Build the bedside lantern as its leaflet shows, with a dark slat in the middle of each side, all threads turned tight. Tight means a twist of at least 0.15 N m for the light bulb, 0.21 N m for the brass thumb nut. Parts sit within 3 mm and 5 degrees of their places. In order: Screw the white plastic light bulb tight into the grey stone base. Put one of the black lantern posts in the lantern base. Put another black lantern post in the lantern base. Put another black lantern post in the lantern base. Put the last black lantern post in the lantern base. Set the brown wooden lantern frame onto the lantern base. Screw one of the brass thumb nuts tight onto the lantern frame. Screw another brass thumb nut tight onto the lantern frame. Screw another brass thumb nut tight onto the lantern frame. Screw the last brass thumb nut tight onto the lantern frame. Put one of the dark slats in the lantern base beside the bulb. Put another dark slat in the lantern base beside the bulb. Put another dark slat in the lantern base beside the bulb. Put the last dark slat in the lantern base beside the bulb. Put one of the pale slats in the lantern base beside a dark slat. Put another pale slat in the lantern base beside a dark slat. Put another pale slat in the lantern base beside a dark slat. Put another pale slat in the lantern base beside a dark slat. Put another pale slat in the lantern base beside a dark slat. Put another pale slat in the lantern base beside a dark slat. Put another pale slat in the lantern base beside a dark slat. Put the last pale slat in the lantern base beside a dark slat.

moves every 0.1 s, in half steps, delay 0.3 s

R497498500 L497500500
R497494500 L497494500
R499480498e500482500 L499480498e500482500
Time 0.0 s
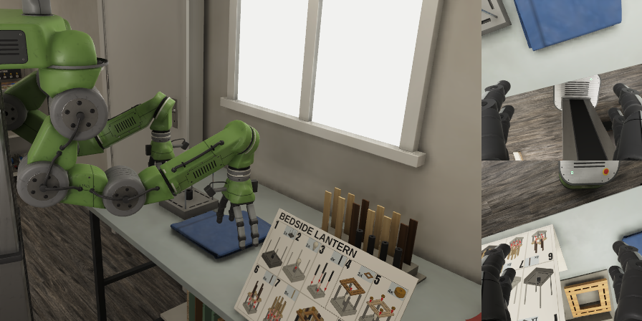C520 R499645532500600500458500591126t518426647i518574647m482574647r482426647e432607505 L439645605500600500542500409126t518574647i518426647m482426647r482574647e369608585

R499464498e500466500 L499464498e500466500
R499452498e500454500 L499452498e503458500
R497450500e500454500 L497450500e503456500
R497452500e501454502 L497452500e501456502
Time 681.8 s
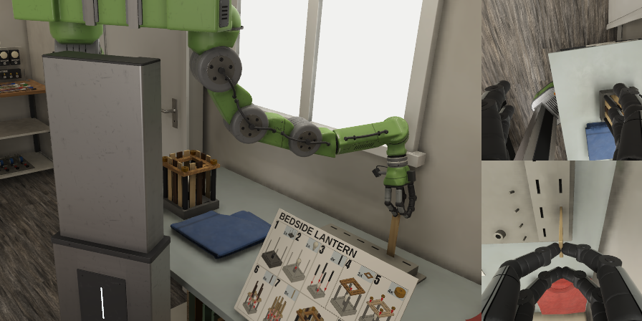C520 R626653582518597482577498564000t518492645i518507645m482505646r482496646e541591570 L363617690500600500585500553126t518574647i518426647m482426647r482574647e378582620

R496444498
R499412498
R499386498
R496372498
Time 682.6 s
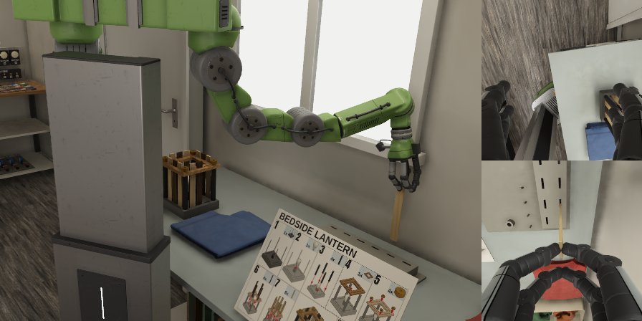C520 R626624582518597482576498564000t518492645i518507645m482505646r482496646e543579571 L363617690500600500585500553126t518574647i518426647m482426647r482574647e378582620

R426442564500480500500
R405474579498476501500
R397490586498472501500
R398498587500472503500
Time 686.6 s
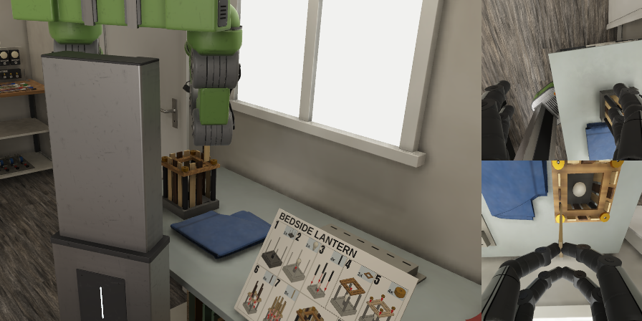C520 R473604680519597517435500576000t518492645i518507645m482505646r482496646e473574600 L362617691501600500585500553126t518574647i518426647m482426647r482574647e378582620

R500500497
R500504497499502498500
R500508497
R500510497
R500510497
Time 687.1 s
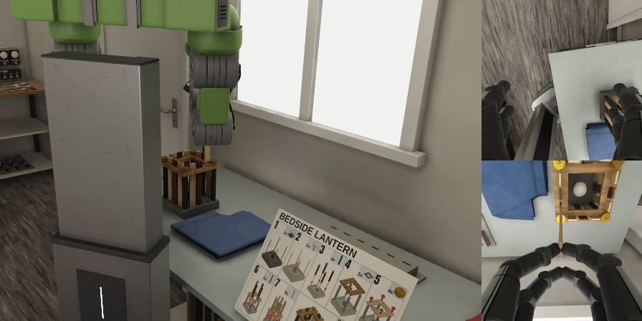C520 R473604680519597517435500576000t518492645i518507645m482505646r482496646e474574600 L362617691501600500585500553126t518574647i518426647m482426647r482574647e378582620

R502510496
R502510496
R503510497
R502508499
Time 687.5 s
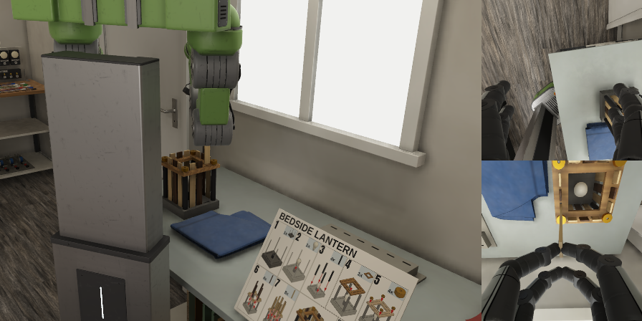C520 R473607680520597516435501576000t518492645i518507645m482505646r482496646e473576600 L362617691501600500585500553126t518574647i518426647m482426647r482574647e378582620

R502508496
R502508496
hold
hold
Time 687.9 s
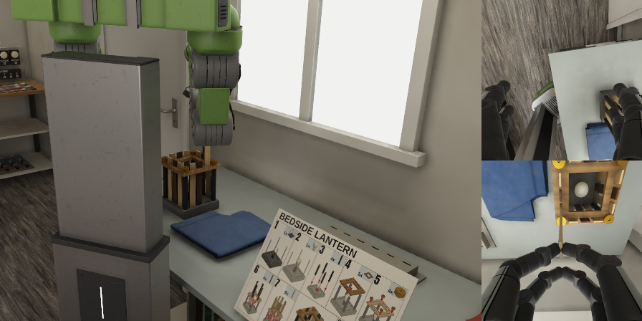C520 R473609680520597516435501576000t518492645i518507645m482505646r482496646e473577600 L362617691501600500585500553126t518574647i518426647m482426647r482574647e378582620

hold
R500522497
R500550497
R502572496
R502580496500500500500
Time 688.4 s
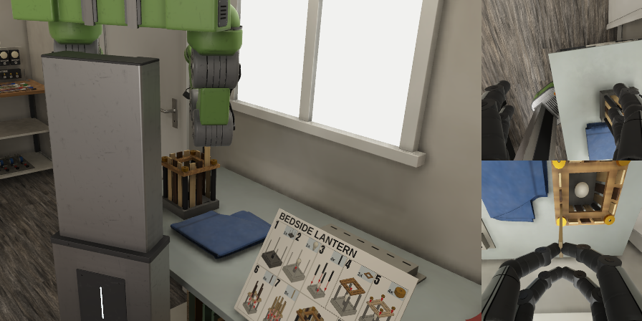C520 R473610680520597516435500576000t518492645i518507645m482505646r482496646e473580599 L362617691501600500585500553126t518574647i518426647m482426647r482574647e378582620

R502582496
R502580496
R502568496e502530490
R502552496
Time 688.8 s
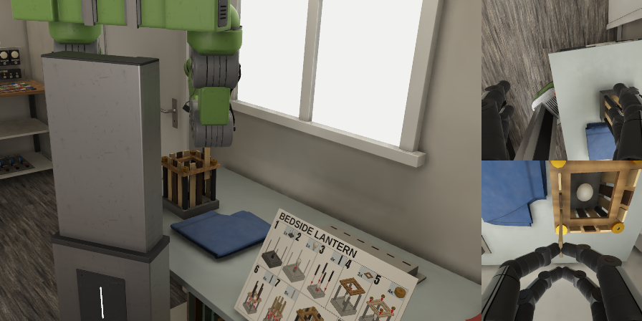C520 R473626680520597515435501576000t518492645i518507645m482505646r482496646e474590597 L362617691501600500585500553126t518574647i518426647m482426647r482574647e378582620

R502544496
R500538497
R500528497
R502518499
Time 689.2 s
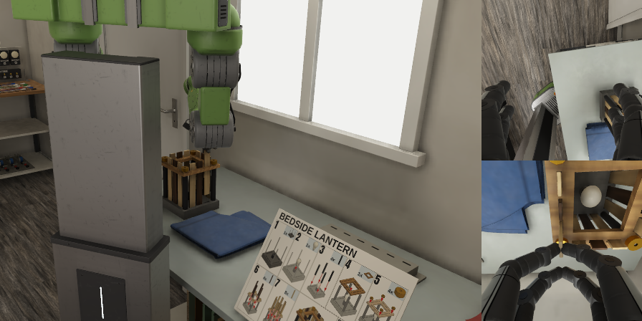C520 R473639680520597515435501576000t518492645i518507645m482505646r482496646e474595596 L362617691501600500585500553126t518574647i518426647m482426647r482574647e378582620

R502514496
R502512496
hold
hold
